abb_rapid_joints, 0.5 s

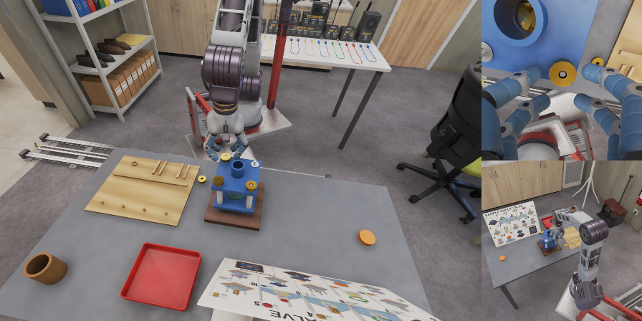R joints 35 3 120 0 57 76, 643 -230 971, -1 0 -100, -34 -94 1, 42, tips 18 -29 146, 18 29 146, -18 21 145, -18 -21 145. Torso joints 291. Base. Camera 1062 -397 1422, -60 31 -73, 43 90 4
MoveAbsJ [34.7,3.3,119.6,-0.5,57.3,75.7], vmax, fine, tool0;
g_MoveTo 42.2;
Set_thumb [17.7,-29.2,146.3];
Set_index [18.4,29.0,146.2];
Set_middle [-18.4,21.2,145.2];
Set_ring [-18.4,-21.2,145.2];
Set_torso [291.2];
Set_base [0.0,0.0,0.0];

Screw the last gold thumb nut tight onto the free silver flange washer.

MoveAbsJ [35.1,2.1,117.2,0.0,61.2,77.0], vmax, fine, tool0;
g_MoveTo 40.6;
Set_thumb [18.2,-28.3,146.4];
Set_index [18.4,28.5,146.0];
Set_middle [-18.4,27.5,146.6];
Set_ring [-18.4,-28.0,146.8];
Set_base [0.0,0.1,0.0];
